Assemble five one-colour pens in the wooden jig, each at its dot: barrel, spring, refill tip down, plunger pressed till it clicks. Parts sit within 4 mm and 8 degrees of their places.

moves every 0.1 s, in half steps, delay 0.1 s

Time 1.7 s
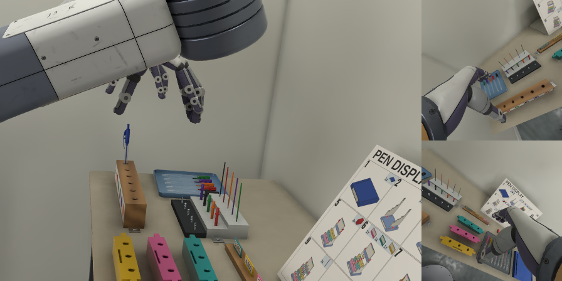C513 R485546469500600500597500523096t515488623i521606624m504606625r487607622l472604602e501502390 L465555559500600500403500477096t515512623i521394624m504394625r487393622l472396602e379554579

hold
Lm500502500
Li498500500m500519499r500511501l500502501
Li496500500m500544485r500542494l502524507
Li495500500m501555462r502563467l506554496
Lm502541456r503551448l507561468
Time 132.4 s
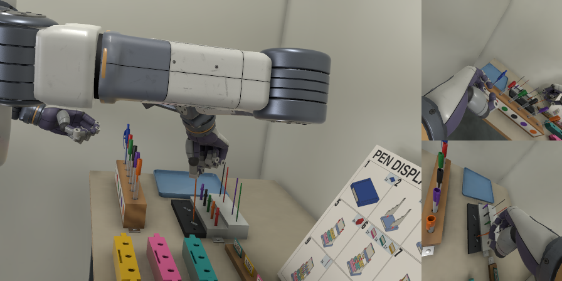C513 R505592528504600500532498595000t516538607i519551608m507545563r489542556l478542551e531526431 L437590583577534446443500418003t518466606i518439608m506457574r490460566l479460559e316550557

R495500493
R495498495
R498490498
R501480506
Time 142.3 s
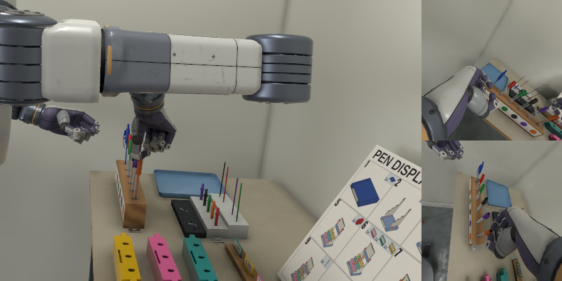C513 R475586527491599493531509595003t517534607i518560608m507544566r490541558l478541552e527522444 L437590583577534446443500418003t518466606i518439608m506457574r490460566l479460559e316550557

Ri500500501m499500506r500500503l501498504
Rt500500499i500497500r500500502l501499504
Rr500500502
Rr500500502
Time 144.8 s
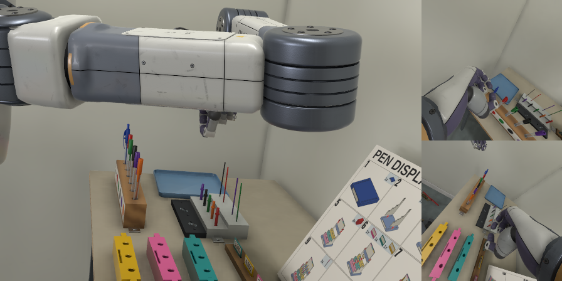C513 R508560490498600497483503599003t517534606i518561608m506543574r490540566l479539559e527518387 L440566581578557475470500405003t518466606i518439608m506457574r490460566l479460559e316519561

R558486441504470499500
R541490458502478498500
R522494477
R507498493500494500500
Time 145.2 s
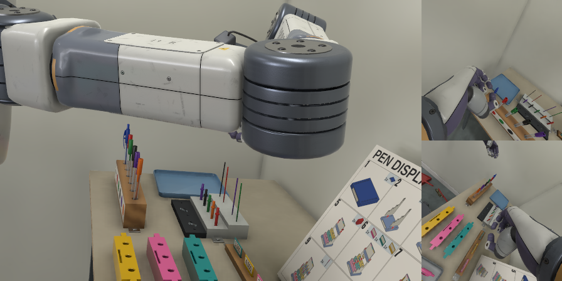C513 R520557478500600500463500593003t517534606i518561608m506543574r490540566l479539559e523521376 L440565581578558476471500404003t518466606i518439608m506457574r490460566l479460559e316518561

hold
R500502502500500500500
hold
L507498495502500502500t500502501i500499500
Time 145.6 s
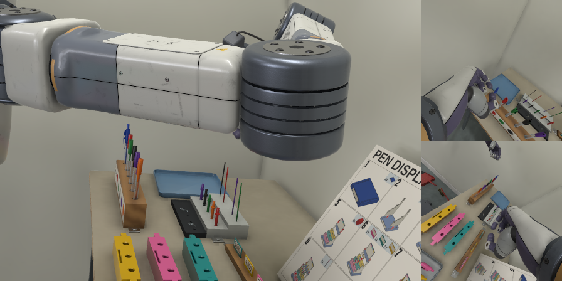C513 R521557477500600500461499592003t517534606i518561608m506543574r490540566l479539559e522521376 L440565581578558476471500404003t518466606i518439608m506457574r490460566l479460559e316519561

L523498486504500511500e528488517
L547498473507498519500e559476534
L569498461507498530500e595466548
L587496452510500536500e631454552
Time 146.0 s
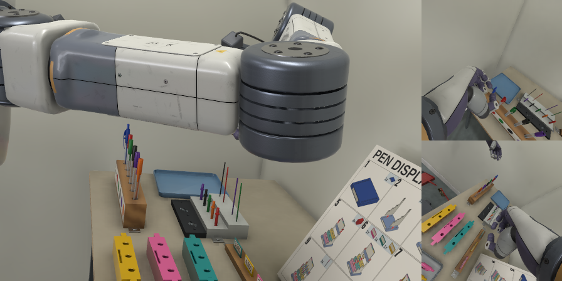C513 R521557477500600500461500592003t517534606i518561608m506543574r490540566l479539559e522522376 L444565579574563478471500404005t517468607i518439608m506457574r490460566l479460559e321516565

L594496445512500540500e657436544
L597500443512500540500e670426528
L598506445512498538500e677428509
L598518445512500540500e684440488
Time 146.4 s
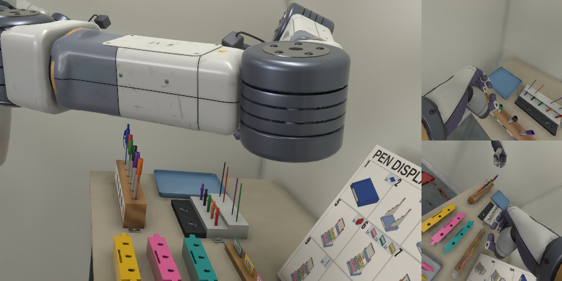C513 R521557477500600500461500592003t517534606i518561608m506543574r490540566l479539559e522522376 L461565569556581483472500404005t517468607i518438608m506457574r490460566l479460559e350505573

L598530445514500541500e685456472
L596540445514500541500e682472455
L594550445512500538500e674494444
L594556445512500538500e663516436
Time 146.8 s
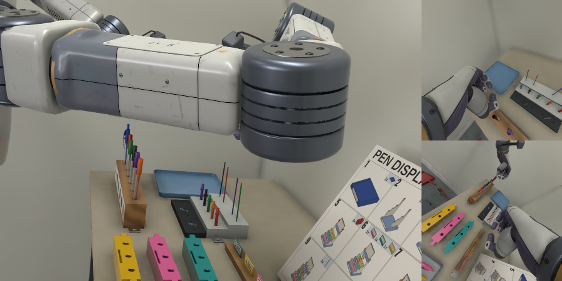C513 R522557477500600500461500592003t517534606i518561608m506543574r490540566l479539559e522522376 L480571559531595491472500404005t517468607i518438608m506457574r490460566l479460559e386495569

L590562448510500536500e644552439
L574570456509500530500e619566443
L554580466507498521500e591572452
R500498500 L534580481506500513500e557580473
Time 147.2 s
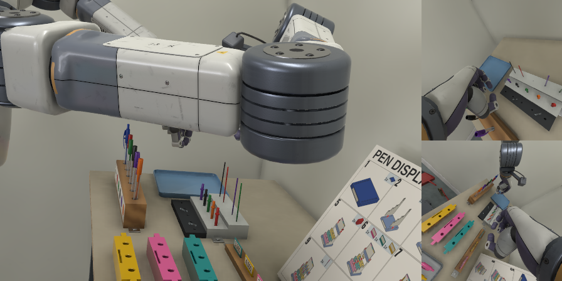C513 R522558477500600500461500592003t517534606i518561608m506543574r490540566l479539559e522522376 L496584548506600497472499404005t517468607i518438608m506457574r490460566l479460559e416503556

L516582490503500507500
L506576499
L502560500
L500542500
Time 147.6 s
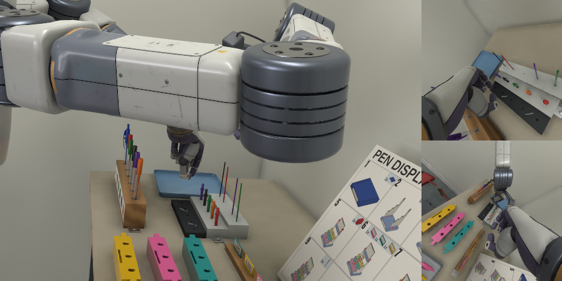C513 R522557477500600500461500592003t517534606i518561608m506543574r490540566l479539559e522522376 L501598546499600500473500404005t517468607i518438608m506457574r490460566l479460559e424518552

L500518500
hold
hold
hold
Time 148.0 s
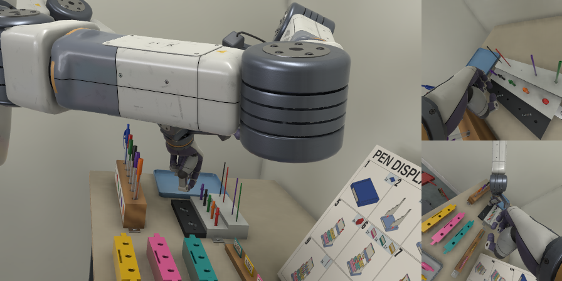C513 R522557477500600500461500592003t517534606i518561608m506543574r490540566l479539559e522522376 L501605546500600500473500404005t517468607i518438608m506457574r490460566l479460559e425521552

hold
L500518500e500522502
Re500500500 L500538500e497544504
L500554502
L500552502
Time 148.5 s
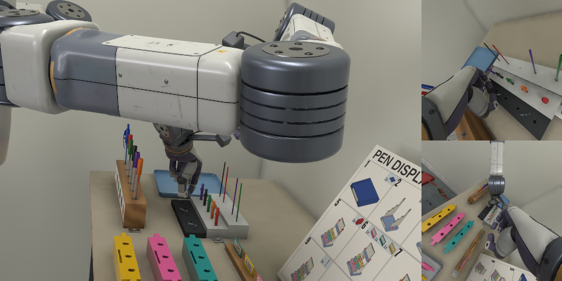C513 R522557477500600500461500592003t517534606i518561608m506543574r490540566l479539559e522522376 L501610546500600500473500404005t517468607i518438608m506457574r490460566l479460559e425525552

L500542500
L500530500
L500516500
hold
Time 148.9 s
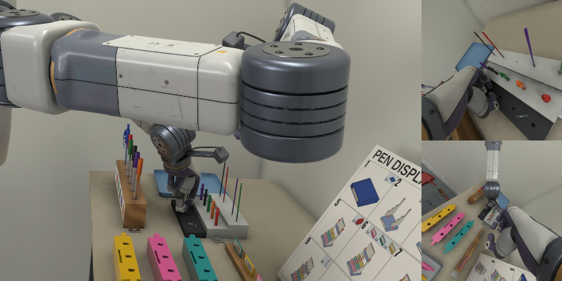C513 R522557477500600500461500592003t517534606i518561608m506543574r490540566l479539559e522522376 L501618546500600500473500404005t517468607i518438608m506457574r490460566l479460559e425532551

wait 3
L500502500
hold
L500504500
hold
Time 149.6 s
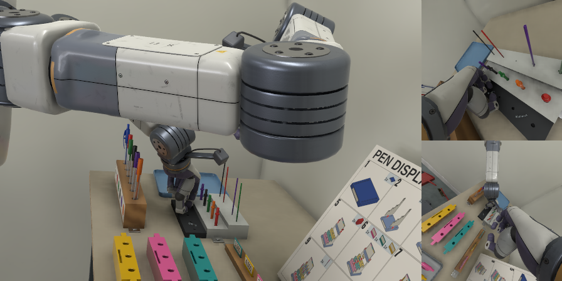C513 R522557477500600500461500592003t517534606i518561608m506543574r490540566l479539559e522522376 L501618546500600500473500404005t517468607i518438608m506457574r490460566l479460559e425532551

hold
L500502500
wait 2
Lt500495500i500505500
hold
Li500505500
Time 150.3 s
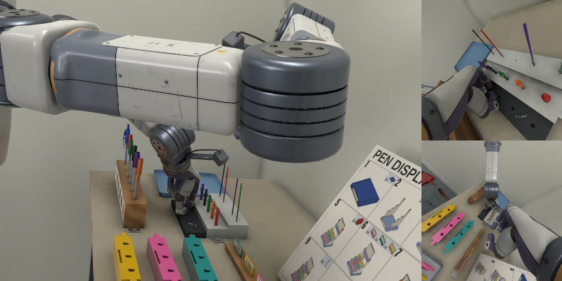C513 R522557477500600500461500592003t517534606i518561608m506543574r490540566l479539559e522522376 L501619546500600500473500404004t518467607i518439608m506457574r490460566l479460559e425533551

Li501505500
Li501505500
L500502500t500499500i501505500
Lt500498500i500503500
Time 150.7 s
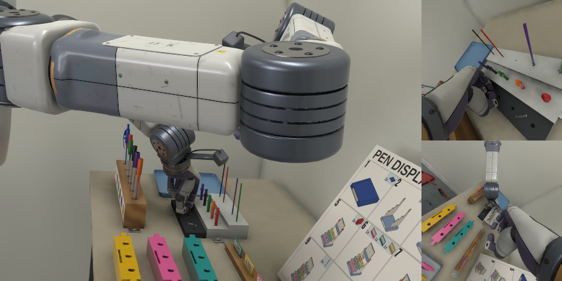C513 R522557477500600500461500592003t517534606i518561608m506543574r490540566l479539559e522522376 L501619546500600500473500404000t518463607i519446608m506457574r490460566l479460559e425533551

Lt500496500
Lt500498498i500502499m500500499
Lt500498498i500503498m500500497r500500497l500500498
hold
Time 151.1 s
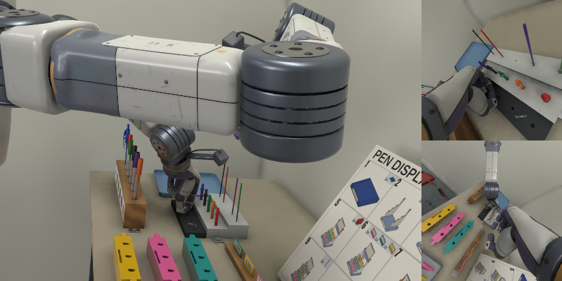C513 R522557477500600500461500592003t517534606i518561608m506543574r490540566l479539559e522522376 L501619546500600500473500404000t517461607i519448608m506457574r490460566l479460559e425533551

Lt501497499i501503499m500500497r500500497l500500497
Lm500500497r500500497
Lm500500497r500500497l500500498
Li500503498m500500497l500500498
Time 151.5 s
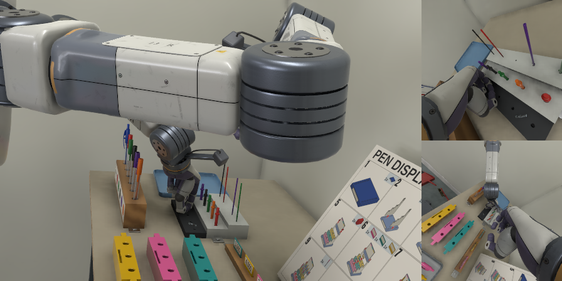C513 R522557477500600500461500592003t517534606i518561608m506543574r490540566l479539559e522522376 L501619546500600500473500404000t517461606i519449608m506457571r490460563l479460557e425533551

hold
Lm500499498r499499499l500499498
hold
hold
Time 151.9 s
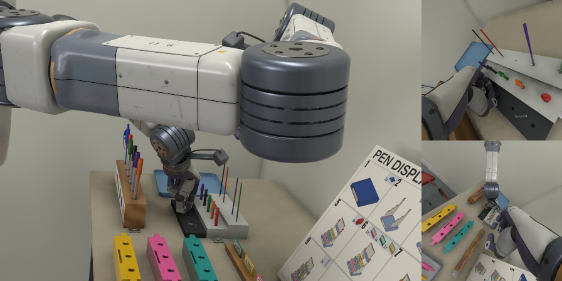C513 R522557477500600500461500592003t517534606i518561608m506543574r490540566l479539559e522522376 L501619546500600500473500404000t517461606i519449608m506456567r490459560l478460554e425533551

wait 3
L500496500
L500490500
L502486500
L502484500
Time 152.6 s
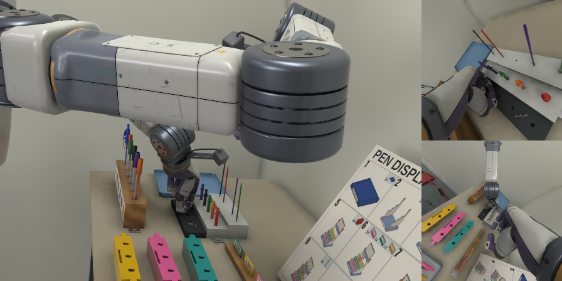C513 R522557477500600500461500592003t517534606i518561608m506543574r490540566l479539559e522522376 L501618546500600500473500404000t517461606i519449608m506456567r490459560l478459554e425532551

L500484500
L500484500
L500486500
L500486502
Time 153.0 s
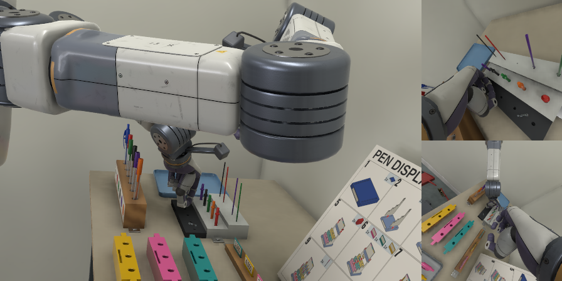C513 R522557477500600500461500592003t517534606i518561608m506543574r490540566l479539559e522522376 L501615546500600500473500404000t517461606i519449608m506456567r490459560l478459554e425531552

hold
L500496500
hold
hold
hold
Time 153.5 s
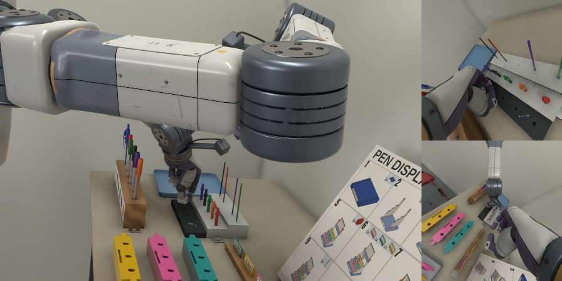C513 R522557477500600500461500592003t517534606i518561608m506543574r490540566l479539559e522522376 L501613546500600500473500404000t517461606i519449608m506456567r490459560l478459554e425530552

L500482500499500496500
L498458500497500491500
L496426501495500483500e469454529
L492410501494500477500e455444537
L486406500491498468500e442446543
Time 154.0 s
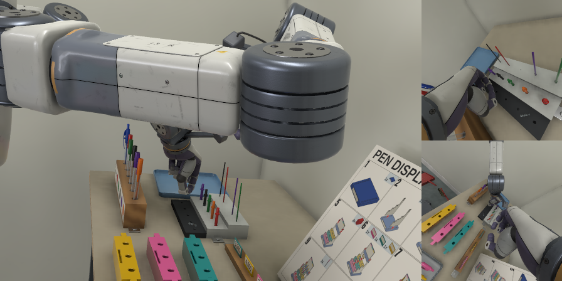C513 R522557477500600500461500592003t517534606i518561608m506543574r490540566l479539559e522522376 L501606546506600498473500404000t517461606i519449608m506456567r490459560l478459554e421525555

L478416498490496464500
L472436497488494462500
L470456497490494462500
L466468494490494462500
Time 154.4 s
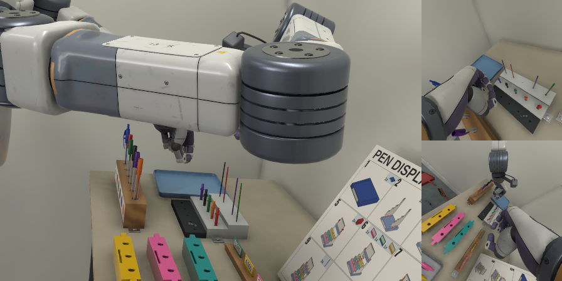C513 R522557477500600500461500592003t517534606i518561608m506543574r490540566l479539559e522522376 L498589545529595493475500403000t517461606i519449608m506456567r490459560l478459554e409517564

L467474492490494462500e440512531
L467474492490494462500e441514527
L466476494492492462500
L466476494492492462500e441544525
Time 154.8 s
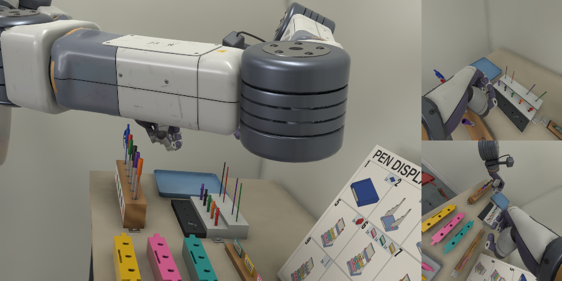C513 R522557477500600500461500592003t517534606i518561608m506543574r490540566l479539559e522522376 L492582544554584488479500402000t517461606i519449608m506456567r490459560l478459554e397519571

Re500492500 L467474492492494460500e440560520
L467476492492494460500e441570515
L466482494494492461500e444578509
L470480495494492461500e445580503
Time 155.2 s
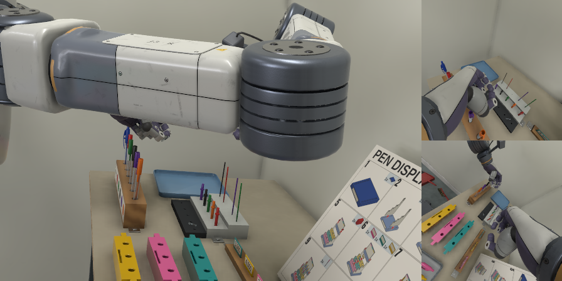C513 R522557477500600500461500592003t517534606i518561608m506543574r490540566l479539559e522522376 L487577543572568488483500401000t517461606i519449608m506456567r490459560l478459554e385529575

L469488493494492461500e446584497
L471498493496494461500e449586490
L471508493497494459500e450588482
L473516493497492459500e451592476
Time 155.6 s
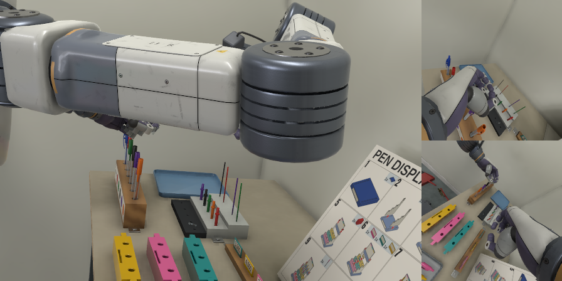C513 R522557477500600500461499592003t517534606i518561608m506543574r490540566l479539559e522522376 L481572541590543490489500401000t517461606i519449608m506456567r490459560l478459554e374545574

L473518491497492459500e444610460
L477518492496494463500e435628441
L477520494498494465500e428632421
L482528497500494476500e439606425
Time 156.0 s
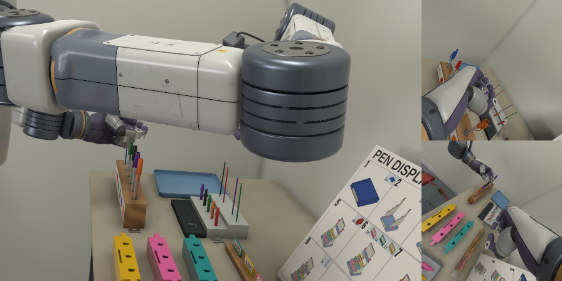C513 R522557477500600500461500592003t517534606i518561608m506543574r490540566l479539559e522522376 L476574540598520494494500400000t517461606i519449608m506456567r490459560l478459554e363566567

L490534498500496486500e459572439
L498524500e479538466
Lt500498499i501504497r500499499e492516485
hold
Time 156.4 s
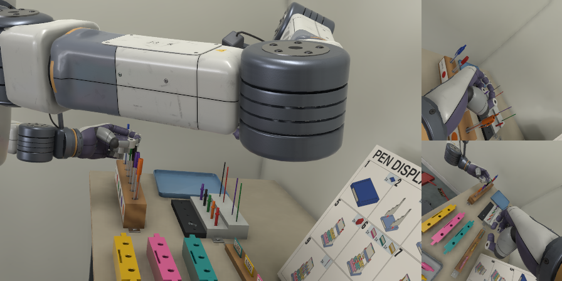C513 R521557477500600500461500592003t517534606i518561608m506543574r490540566l479539559e522522376 L473579540600506497497500400000t517461606i519449608m506456567r490459560l478459554e354582555

hold
hold
L501506496
L503512492
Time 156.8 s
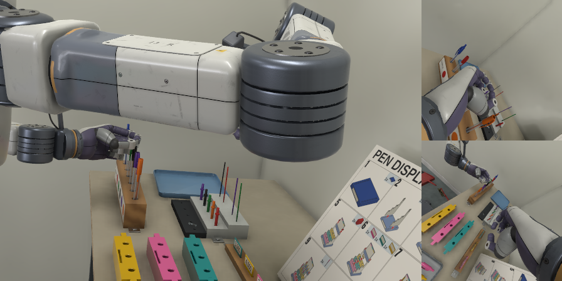C513 R522557477500600500461500592003t517534606i518561608m506543574r490540566l479539559e522522376 L473579540600505497497500400000t517462606i519449607m506456566r490458559l478459553e354582555

L503516494e496516485
L500516498e492516485
L498516502e490512486
L498512502e492510488
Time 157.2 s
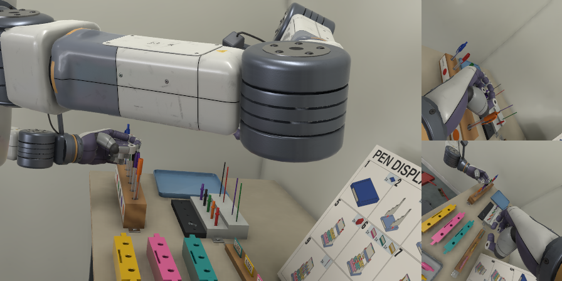C513 R522557477500600500461500592003t517534606i518561608m506543574r490540566l479539559e522522376 L474582539600505496497499400000t517462606i519449607m506456566r490458559l478459553e353585552

L500508500
hold
hold
hold
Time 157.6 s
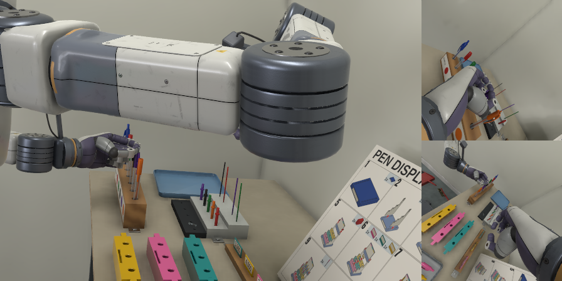C513 R522557477500600500461500592003t517534606i518561608m506543574r490540566l479539559e522522376 L473584539600505497497500400000t517462606i519449607m506456566r490458559l478459553e352586551

hold
Lt500499500i500502499
Lt500501500i500501500
Lt500502500i500498500
Lt500505500i500495500
Lt500507501i499490500m500500502r500500502l500500501
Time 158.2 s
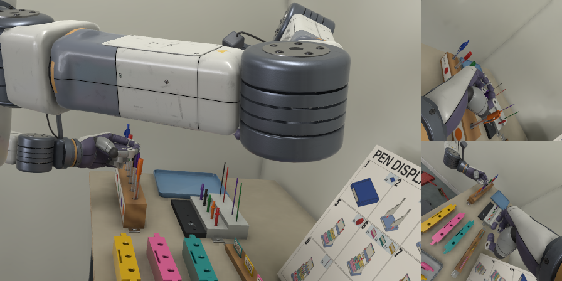C513 R522557477500600500461500592003t517534606i518561608m506543574r490540566l479539559e522522376 L473584539600505497497499400000t517463606i519449607m506456566r490458559l478459553e352586551

Lt500503500i498490500l501502503
Li498492500m500500505
Li499498501m500501505r500500502l501501503
Li500501501r500500502
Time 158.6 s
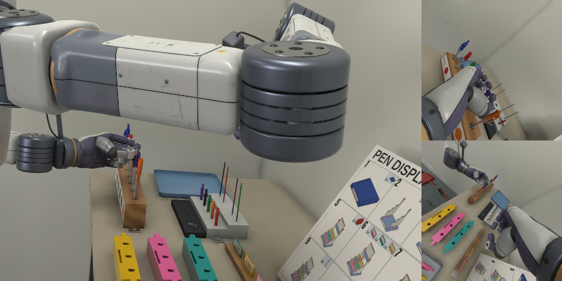C513 R522557477500600500461500592003t517534606i518561608m506543574r490540566l479539559e522522376 L473584539600505497497500400005t517467607i518439607m506456568r490459561l478460555e352586551

Lm500500502r500500502l500500502
Lm500500502r500500502l500500502
Lr500500502
hold
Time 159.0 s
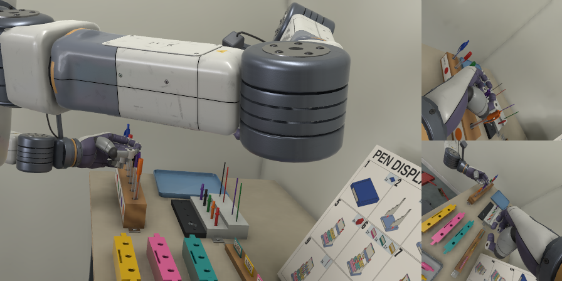C513 R522557477500600500461500592003t517534606i518561608m506543574r490540566l479539559e522522376 L473584539600505497497500400005t517467606i518438608m506457573r490459563l479461558e352586551

Lr500501501l500500501
Lr500501501
hold
hold
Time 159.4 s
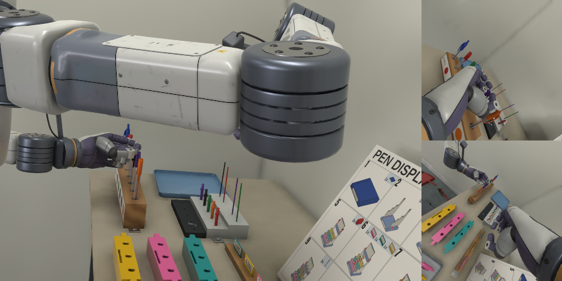C513 R522557477500600500461500592003t517534606i518561608m506543574r490540566l479539559e522522376 L473584539600505497497500400004t517467606i518438608m506457574r490459565l478461559e352586551

Lr500500501
hold
hold
hold
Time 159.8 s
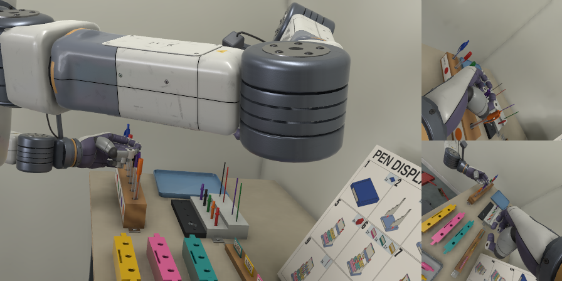C513 R522557477500600500461500592003t517534606i518561608m506543574r490540566l479539559e522522376 L473584539600505497497500400004t517467606i518438608m506457574r490460566l478461560e352586551

L498500502
L486500502
L473498502500500502500e468498495
L472488499500500512500e469498493
L480476499500500522500e482498497
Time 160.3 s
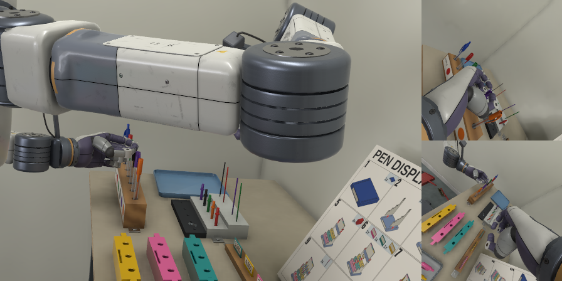C513 R522557477500600500461500592003t517534606i518561608m506543574r490540566l479539559e522522376 L471583539600506497497499400004t517467606i518438608m506457574r490459566l478461560e350586550

L492462501501500531500e504502501
L500458502502500537500e528498513
L508458503501500541500
L515460509501502541500
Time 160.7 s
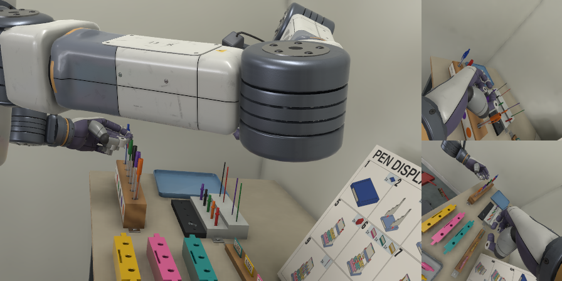C513 R522557477500600500461500592003t517534606i518561608m506543574r490540566l479539559e522522376 L468578539597525497497499400004t517467606i518438608m506457574r490459566l478461560e350586551

L520466511502502539500
L522470514502500537500
L518478511503500529500
L513484510503500521500
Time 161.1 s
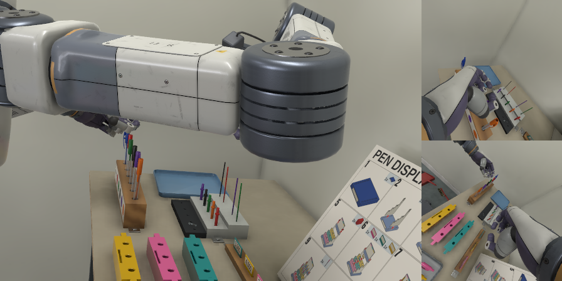C513 R522557477500600500461500592003t517534606i518561608m506543574r490540566l479539559e522522376 L471572541587550497496499400004t517467606i518438608m506457574r490459566l478461560e364581557

hold
hold
L500500500
hold
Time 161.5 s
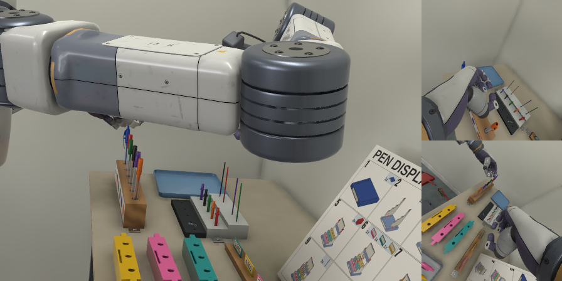C513 R521557477500600500461500592003t517534606i518561608m506543574r490540566l479539559e522522376 L472570543582557497496500400004t517467606i518438608m506457574r490459566l478461560e369578559

hold
L511496496501500508500t501501500
L522494491499500516500e550484506
L535488485502502527500
L546484479503502533500
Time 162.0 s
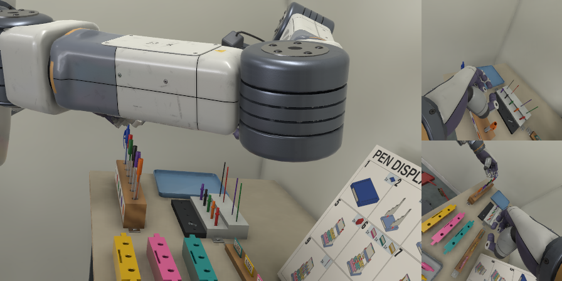C513 R521557477500600500461500592003t517534606i518561608m506543574r490540566l479539559e522522376 L474570542580560497496500400005t517467606i518438608m506457574r490459566l478461560e374577559

L553482476502504539500
L555482475501504541500
L553490474501502541500
L553500472503502541500e597436488
